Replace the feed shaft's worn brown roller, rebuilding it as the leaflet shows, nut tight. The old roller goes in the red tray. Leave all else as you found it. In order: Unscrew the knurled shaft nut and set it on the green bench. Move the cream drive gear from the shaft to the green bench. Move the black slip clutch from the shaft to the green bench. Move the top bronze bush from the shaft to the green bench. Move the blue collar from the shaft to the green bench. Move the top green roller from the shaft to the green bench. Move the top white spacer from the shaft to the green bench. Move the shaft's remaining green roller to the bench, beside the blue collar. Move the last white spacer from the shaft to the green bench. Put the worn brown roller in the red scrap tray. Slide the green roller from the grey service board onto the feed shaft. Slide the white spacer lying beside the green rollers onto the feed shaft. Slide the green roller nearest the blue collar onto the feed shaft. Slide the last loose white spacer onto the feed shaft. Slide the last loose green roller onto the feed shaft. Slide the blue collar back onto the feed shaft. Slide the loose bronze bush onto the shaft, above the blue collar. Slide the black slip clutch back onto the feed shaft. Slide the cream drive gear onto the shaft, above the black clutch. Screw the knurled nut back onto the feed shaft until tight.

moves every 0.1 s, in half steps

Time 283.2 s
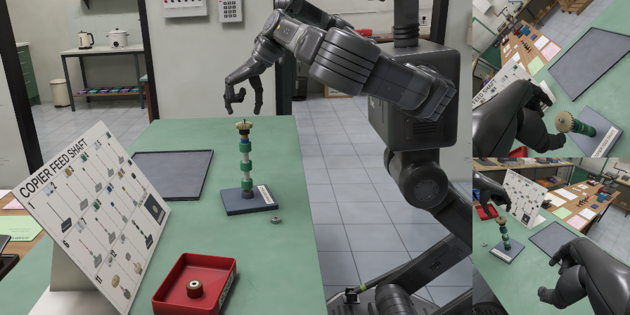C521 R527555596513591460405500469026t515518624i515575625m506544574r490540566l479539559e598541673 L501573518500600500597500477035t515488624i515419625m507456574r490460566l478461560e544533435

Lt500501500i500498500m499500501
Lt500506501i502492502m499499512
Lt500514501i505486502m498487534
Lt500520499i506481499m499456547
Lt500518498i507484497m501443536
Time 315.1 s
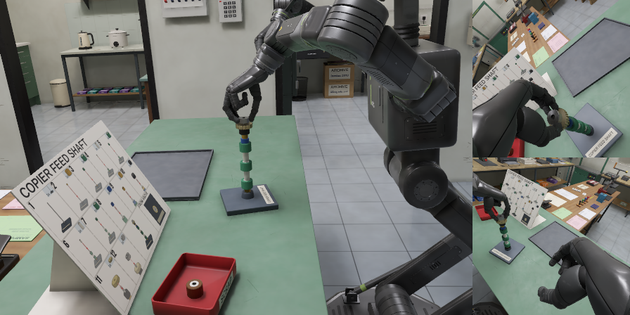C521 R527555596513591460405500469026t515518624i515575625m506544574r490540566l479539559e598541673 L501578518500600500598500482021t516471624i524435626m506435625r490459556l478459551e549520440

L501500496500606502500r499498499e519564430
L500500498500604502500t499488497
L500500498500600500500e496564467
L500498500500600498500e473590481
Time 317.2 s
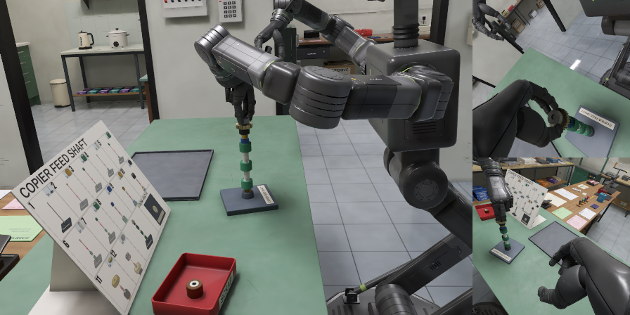C521 R527555596513591460405500469026t515518624i515575625m506544574r490540566l479539559e598541673 L501578518500600500459501409024t516473624i524433626m507433626r490457556l478459551e535549440

Lt499505500i500495500m500495500r500501502l500501502
Lr500502506l501502505
Li499497500r500501505l500501504
Lr500501503
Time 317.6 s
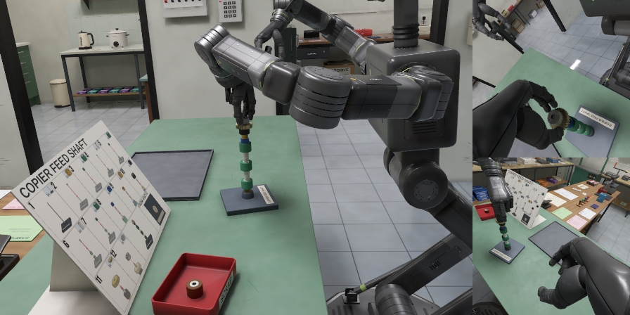C521 R527555596513591460405500469026t515518624i515575625m506544574r490540566l479539559e598541673 L501578518500600500459500409034t515478624i524428626m507428626r490459561l478460555e535549440

Lr500500502l500500502
Lr500500502
L502498498500492502500r500500502
L502498498500474502500r500500502l501500502
L502498498500448500500r500500502
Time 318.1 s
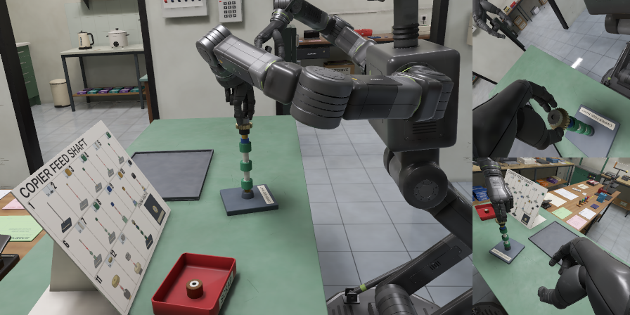C521 R527555597513591460405500469026t515518624i515575625m506544574r490540566l479539559e598541673 L501578518500600500465500406035t515478624i523428626m507428626r490459563l478460557e536549439

L503498496500418500500r500500502
L505498497500400500500l500500501e551478445
L504498499502394500500r500501501
L504498501502394500500l500501501
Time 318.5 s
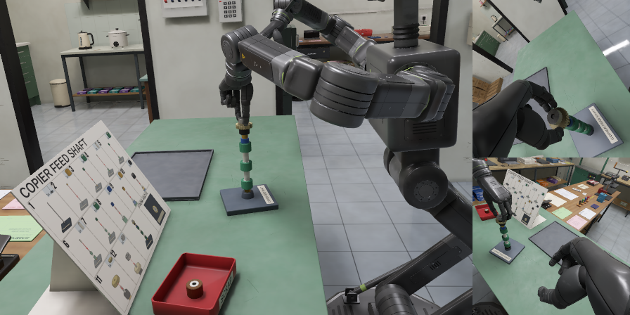C521 R527555596513591460405500469026t515518624i515575625m506544574r490540566l479539559e598541673 L501578518500600499524499403035t515478624i523428626m507428626r490459565l478460559e544546430

L504498501502396500500e529458485
L502496500500398500500
L502498500500396500500
L502498502500392500500
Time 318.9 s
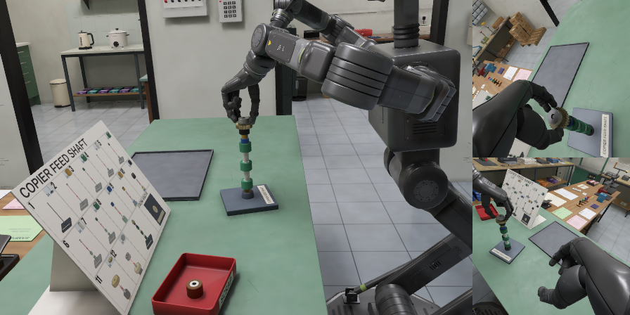C521 R528555596513591460405500469026t515518624i515575625m506544574r490540566l479539559e598542673 L501578518500600500575499433035t515478624i523428626m507428626r490460566l478461560e548538429

L502498502500390500500e476438561
L500496502500388500500
L500498500500388500500
L500500500500386500500
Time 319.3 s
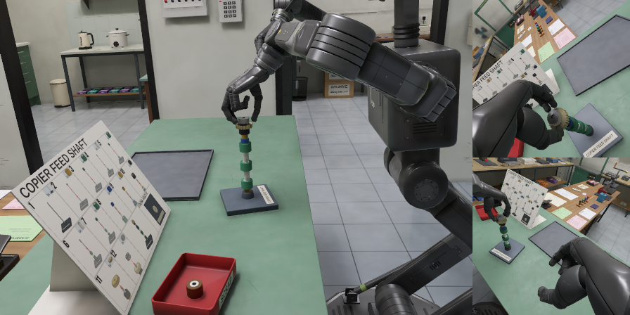C521 R528555596513591460405500469026t515518624i515575625m506544574r490540566l479539559e598541673 L501578518500600501600500509035t515478624i523428626m507428626r490460566l478461560e543527442

L500498500498388500500e466456605
L502498500498388500500e484438615
L502498500498388498500e504424619
L502498500498390498500e513432614
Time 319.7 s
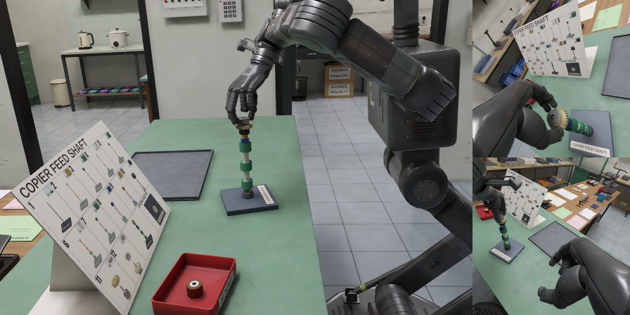C521 R527555597513591460405500469026t515518624i515575625m506544574r490540566l479539559e598541673 L501579518500600501567500574035t515478624i523428626m507428626r490460566l478461560e539516462

L500496498498410500500e509458589
L500498498500434500500e510472565
L501498496500464500500
hold
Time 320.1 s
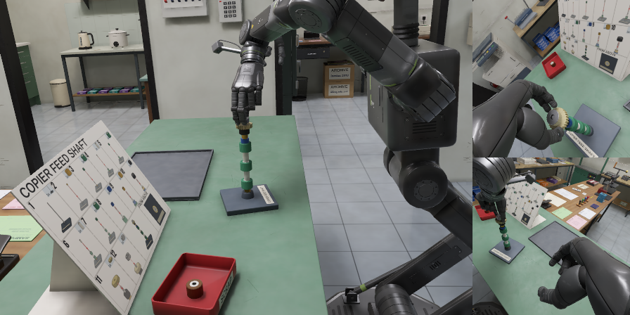C521 R527555597513591460405500469026t515518624i515575625m506544574r490540566l479539559e598541673 L501578519500600500526500597035t515478624i523428626m507428626r490460566l478461560e541509476

hold
Lt500497500i500504499m500504499
Lt500495500i500506499m500506499
Li500506500m500506500
